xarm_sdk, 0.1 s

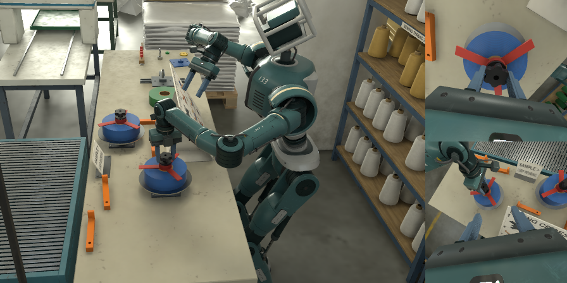R 378 9 336, 49 39 -78, 61 -79 -1, 66. L 487 172 144, -1 -2 -100, -98 -20 1, 44. Base. Camera 566 1613 1139, -14 -83 -54, -99 14 6
right.set_servo_cartesian([378.3, 8.5, 335.5, -179.1, -38.7, 37.3])
right.set_gripper_position(508)
left.set_servo_cartesian([487.2, 171.9, 144.1, 179.4, -0.8, -78.5])
left.set_gripper_position(343)
base.move(0.0, 0.0, 0.0)

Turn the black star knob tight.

right.set_servo_cartesian([378.2, 8.3, 335.6, -179.1, -38.8, 37.3])
left.set_servo_cartesian([486.9, 170.9, 144.1, 180.4, -1.0, -105.0])
left.set_gripper_position(279)
base.move(-0.1, 0.1, 0.0)
